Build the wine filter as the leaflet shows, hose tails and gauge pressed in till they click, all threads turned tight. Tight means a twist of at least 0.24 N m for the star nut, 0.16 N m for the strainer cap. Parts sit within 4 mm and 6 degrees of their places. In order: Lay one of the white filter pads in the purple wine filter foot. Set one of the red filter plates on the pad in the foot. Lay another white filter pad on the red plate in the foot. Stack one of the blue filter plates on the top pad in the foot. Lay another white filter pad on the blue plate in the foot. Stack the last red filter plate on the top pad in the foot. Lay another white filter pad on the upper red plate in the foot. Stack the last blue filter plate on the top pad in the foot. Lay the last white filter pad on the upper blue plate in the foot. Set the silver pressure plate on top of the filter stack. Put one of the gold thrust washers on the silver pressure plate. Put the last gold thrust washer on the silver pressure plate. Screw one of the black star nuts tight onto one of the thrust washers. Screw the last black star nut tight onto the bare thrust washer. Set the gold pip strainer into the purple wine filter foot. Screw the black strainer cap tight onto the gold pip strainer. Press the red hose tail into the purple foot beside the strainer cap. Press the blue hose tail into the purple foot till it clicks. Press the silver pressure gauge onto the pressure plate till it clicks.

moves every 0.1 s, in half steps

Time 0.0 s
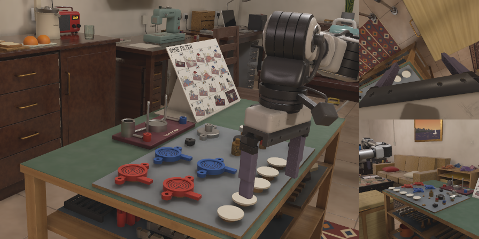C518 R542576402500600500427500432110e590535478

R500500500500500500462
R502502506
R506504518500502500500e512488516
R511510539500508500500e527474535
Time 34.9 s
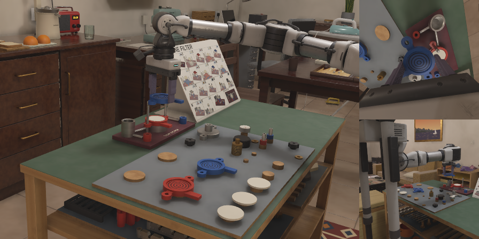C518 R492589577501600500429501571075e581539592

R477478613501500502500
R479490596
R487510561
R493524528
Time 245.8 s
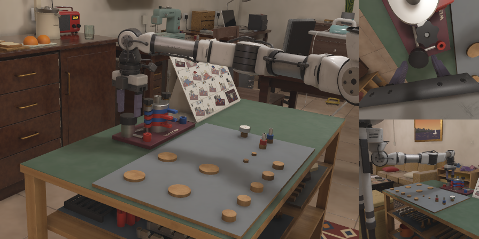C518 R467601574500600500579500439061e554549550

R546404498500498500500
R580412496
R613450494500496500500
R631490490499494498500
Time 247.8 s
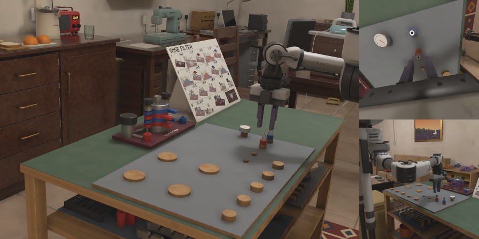C518 R575606566500600500587501450028e663557549

R500506500
hold
hold
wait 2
R499510503
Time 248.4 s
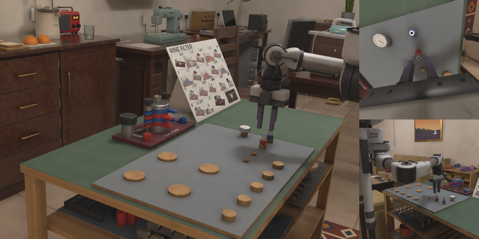C518 R574607567500600500587500450028e663557549

R500520504
R499532503
R499538503
R500536500
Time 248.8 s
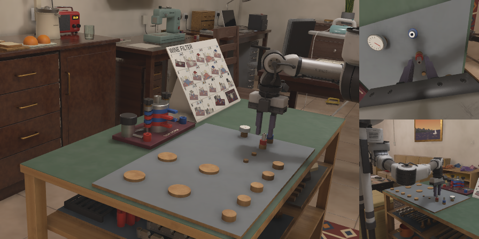C518 R574613567500600500587500450028e663560548

R500528500
R500514500
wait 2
R500500500500500500472
hold
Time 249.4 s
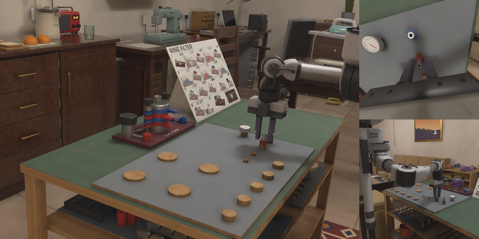C518 R574616567500600500587500450028e663561548

hold
hold
hold
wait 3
R500490500
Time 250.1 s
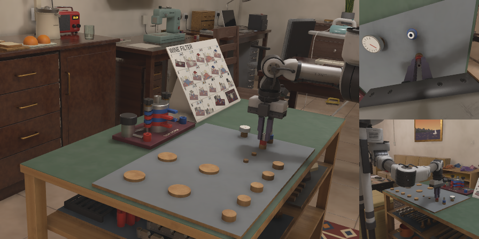C518 R574616567500600500587500450012e663561548

R497474499
R488446499
R472428499
R437428498e436468546
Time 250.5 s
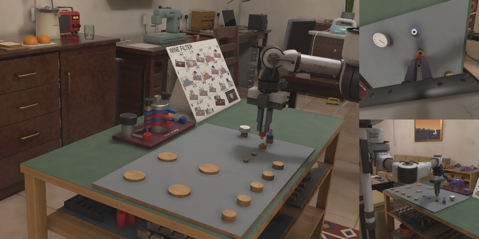C518 R572607567500600500587500450012e661557550

R402442496e410454560
R377466496e383442565
R368486496
R363500494
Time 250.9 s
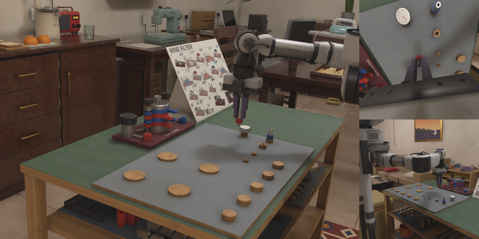C518 R550599566501600500587500450012e640548563

R363502494
R365504494
R366502495
R364502496
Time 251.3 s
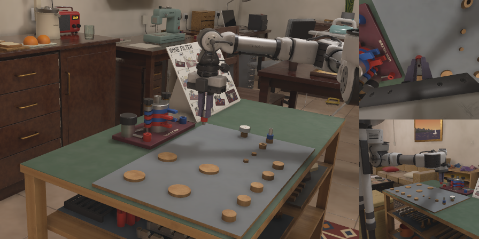C518 R523599565501600500587499450012e613546568

R364502496
R364504496
R367508497
R382516496
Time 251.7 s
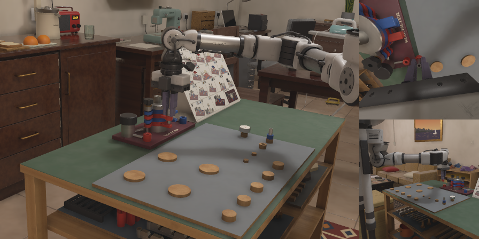C518 R496600564501600499587499450012e586545566

R403524498
R441530500
R474534503
R496528505
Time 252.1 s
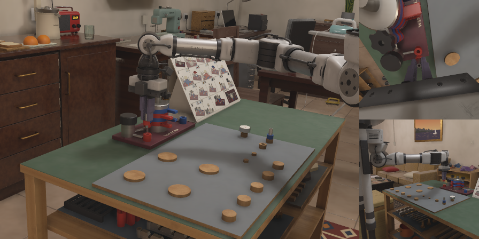C518 R482605563500600500587500450012e573547561

R502518504
R501506502
hold
R500500500
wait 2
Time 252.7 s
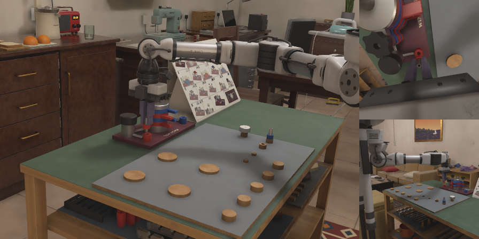C518 R482607563500600500587500450012e573548561

R503504505
R505508509
R505512509
R503514505
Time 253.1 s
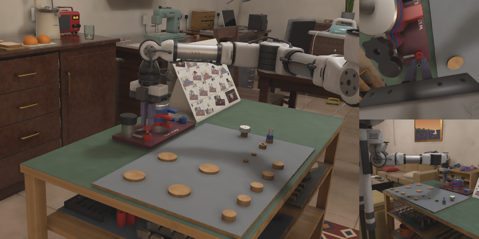C518 R483608565500600500587500450012e573549561

R501514502
R500512500
R500508500
hold
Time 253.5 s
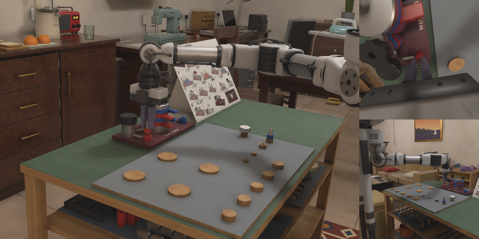C518 R483611565500600500587500450012e573550561

hold
hold
R500506500
R500512500
R500518500
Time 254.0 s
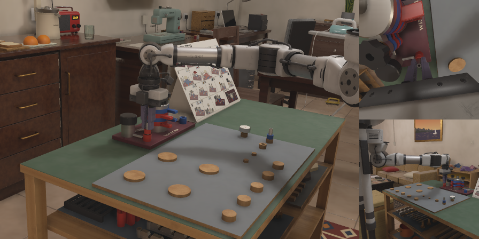C518 R483612565500600500587500450012e573551561

R500518500
R500524500
R500530500
hold
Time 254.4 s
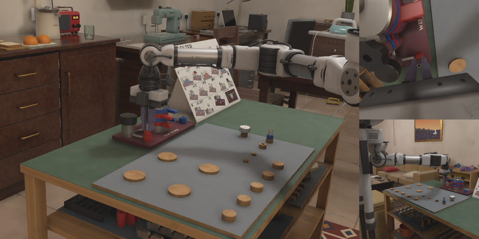C518 R483612565500600500587500450012e573551561

hold
R500514500
R500500500
R500496500
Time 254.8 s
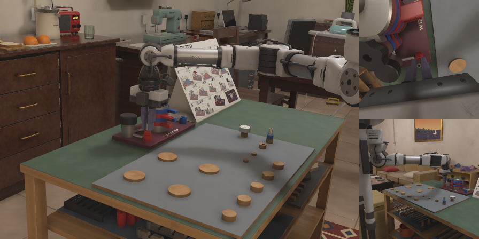C518 R483612565500600500587500450012e574551561

hold
hold
R500498500
R500500500500500500513
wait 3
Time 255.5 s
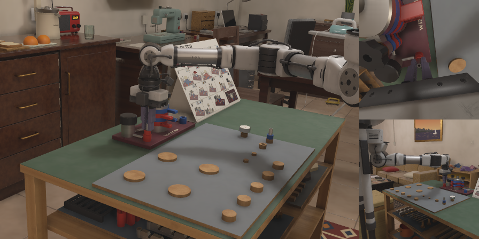C518 R483612565500600500587500450012e574551561

hold
hold
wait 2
R500488500
R503470501
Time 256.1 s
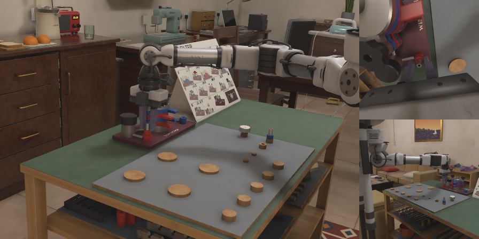C518 R483612565500600500587500450025e574550561

R513442502500502500500
R532424505500506500503
R570428512500510500500
R610452518500514500500
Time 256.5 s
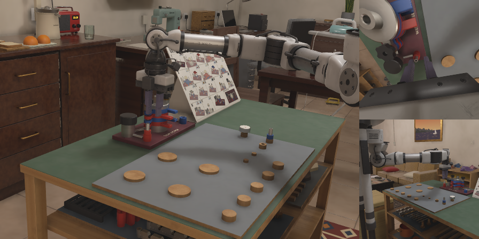C518 R489599566500600500585500447028e580544564

R634480521499516498500
R641500521499518498500
R644512522499518498500e640514511
R646514521499518498500e643520500
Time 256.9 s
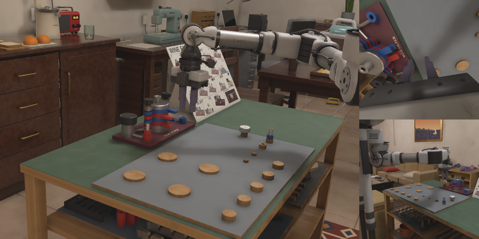C518 R516597570500600501578501437028e607543568

R646514521499518498500e644514488
R644512522499518498500e638508478
R645512524499518498500e637510467
R644512522497518499500
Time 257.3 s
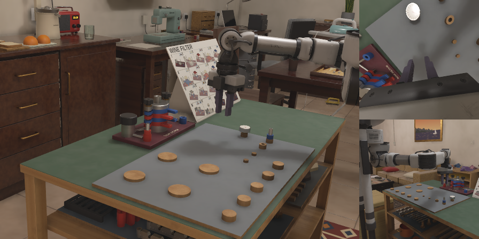C518 R545599575500600501570500428028e635546564

R644512522498518501500
R641512522500518500500
R627512520501516497500
R606516515499514498500
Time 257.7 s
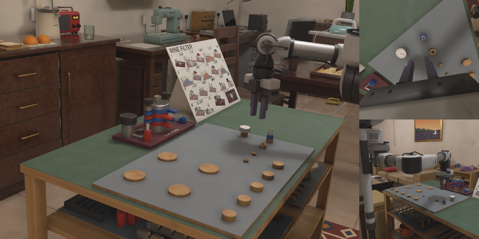C518 R573601579500600501560501420028e660547552

R571524509499508498500
R540528506
R513524502500502500500
R504516503500502500500
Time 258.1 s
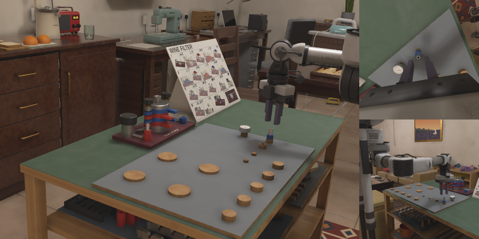C518 R583606581500600500557500418028e667550547

hold
hold
R500500500
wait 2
R498510501
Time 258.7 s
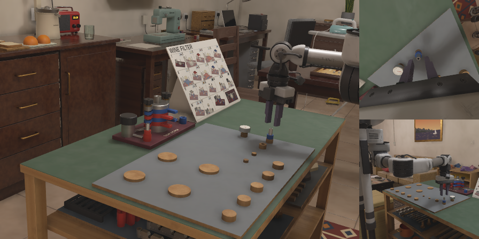C518 R583607581500600500557500418028e667550547

R498520501
R498532501
R499536503
R498534501
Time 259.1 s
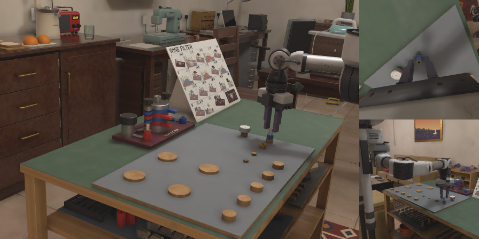C518 R582613581500600500557500418028e667553547

R500526500
R500514500
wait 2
R500500500500500500471
hold
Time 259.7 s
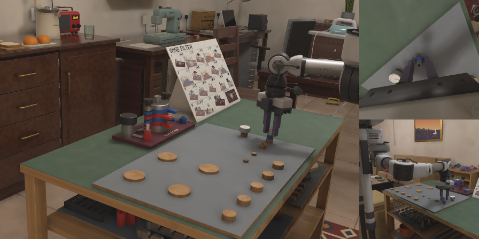C518 R582616581500600500557500418028e666554547

hold
hold
hold
hold
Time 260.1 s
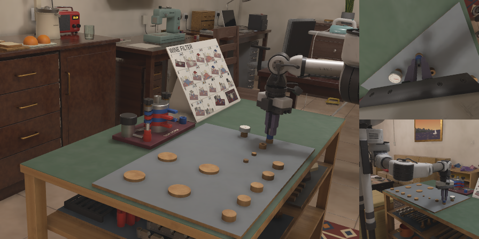C518 R582616581500600500557500418012e666554547

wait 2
R500488500
R498472501
R488446504e490480510
R473428510500502500500
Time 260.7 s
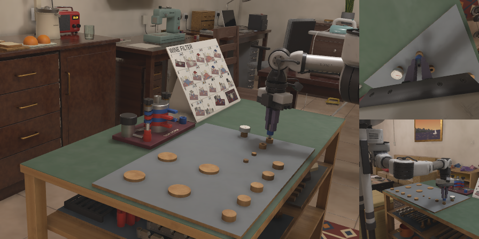C518 R582610581500600500557500418012e666552547

R441428525500504500500
R410442540500506500500
R385468548500508500500
R376488553500508500500
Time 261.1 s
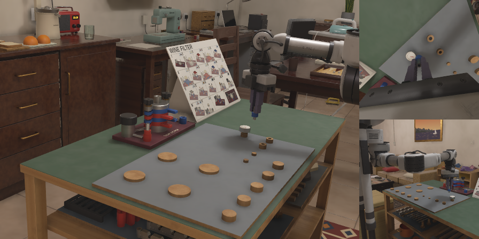C518 R566599588500600500554500416012e651546558

R373500555501508502500
R373502555503508501500
R373504555503508501500
R373504555503508501500
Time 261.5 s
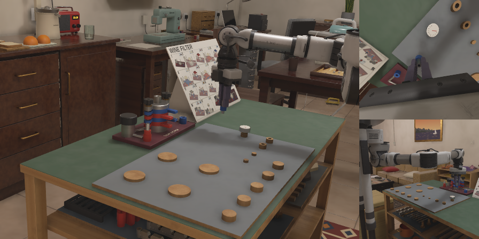C518 R541599599500600500549499413012e625544567

R376504556501508502500
R377506555503508501500
R390514548503508501500
R408524540503506501500
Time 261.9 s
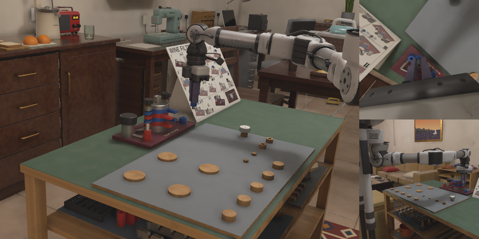C518 R516600609500600499544499410012e597544568

R444532528
R476534515
R497528506
R501518502
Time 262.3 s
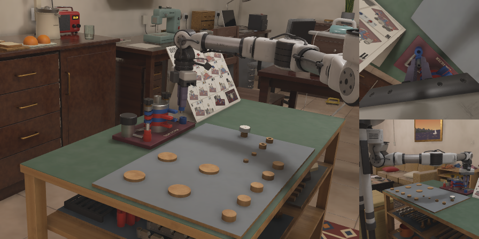C518 R509606612500600500543500410012e587547566

hold
hold
hold
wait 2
R505504502
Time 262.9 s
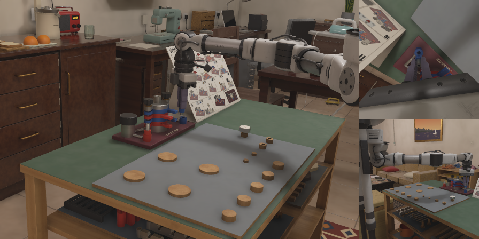C518 R509607612500600500543500410012e587547566

R511508503
R512512505
R506514503
R504514503500502500500
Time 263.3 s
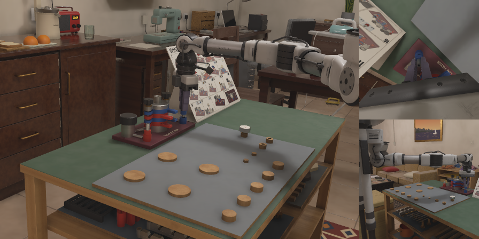C518 R511609613500600500543500410012e589548566

R501512502
R501508502
R500504500
hold
hold
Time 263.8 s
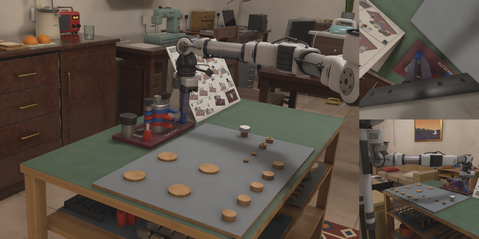C518 R511611613500600500542500409012e589549566

R500506500
R500512500
R500518500
R500518500
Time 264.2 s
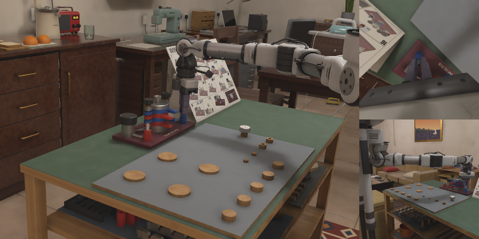C518 R511612613500600500542500409012e588550566

R500522500
R500528500
hold
hold
R501512502
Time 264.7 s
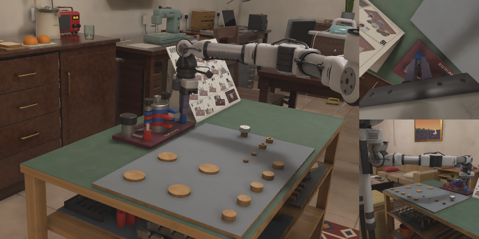C518 R511612613500600501542501409012e588550566

R503500501
R502496499
hold
hold
R501498502
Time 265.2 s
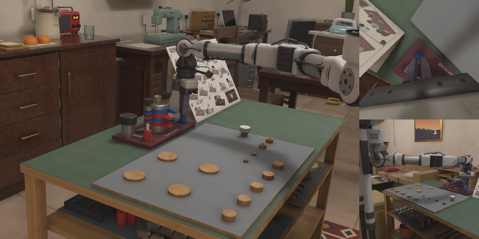C518 R511612613500600500542500409012e589550566

R501500502499500498514
hold
hold
hold
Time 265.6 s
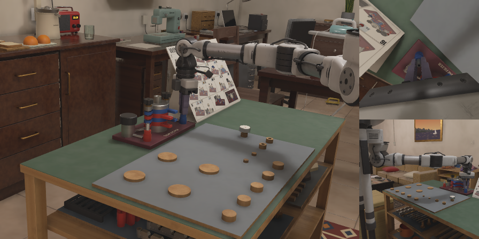C518 R511612613500600500542500409012e588550566

hold
hold
R499500498
hold
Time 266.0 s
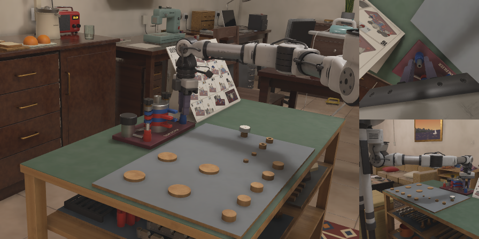C518 R511612613500600500542500409026e588550566

hold
hold
R500488500
R502470499
R511440494e519476506
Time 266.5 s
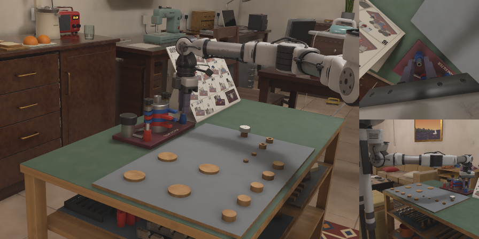C518 R511610613500600500542500409026e588549566

R526422488500498500526e540468506
R563428477e584472512
R598452463500496500500
R623488454
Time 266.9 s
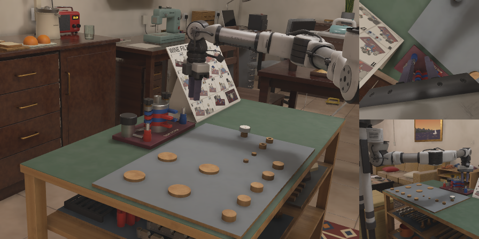C518 R522596609500600501543501410037e603543568

R629516448499496498500
R631532448497496499500
R629534448497494499500
R619536451
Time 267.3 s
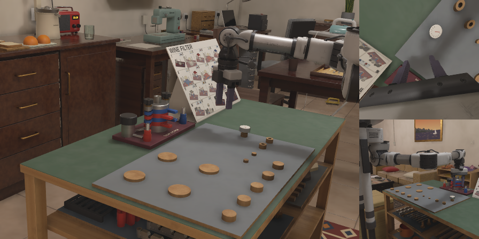C518 R548600599500600501546501411052e632546565

R602536458497496499500
R569536472
R537534485
R512526493
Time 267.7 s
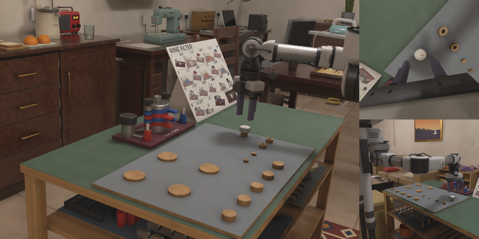C518 R563607593500600500548500412052e647550559

R505516497
R502508499
hold
hold
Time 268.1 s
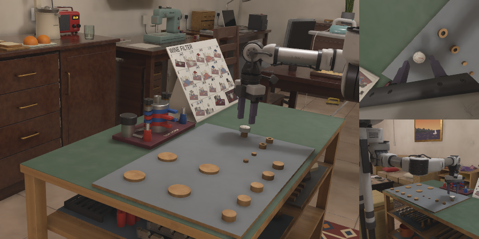C518 R563609593500600500548500412052e648551559

hold
hold
R500508500500498500500
R498518501
R498532501500496500500
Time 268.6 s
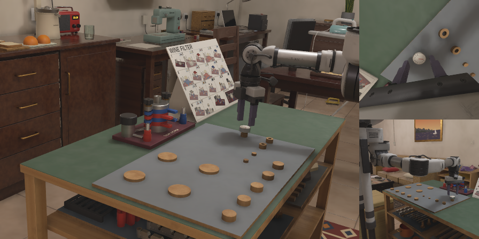C518 R563612593500600500549500413052e647551559

R499538498
R500534500
R500524500
R500512500
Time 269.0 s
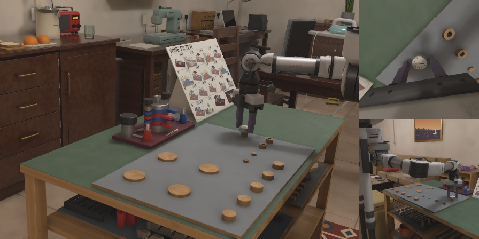C518 R563618593500600500550500413052e647554559

hold
hold
R500500500500500500460
R500500500500500500460
R500500500500500500460
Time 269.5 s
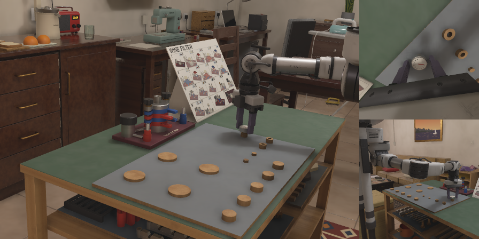C518 R563618592500600500550500413044e647555559

R500500500500500500460
R500500500500500500490
R500500500500500500490
R500500500500500500490
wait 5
R500488500
R496474500
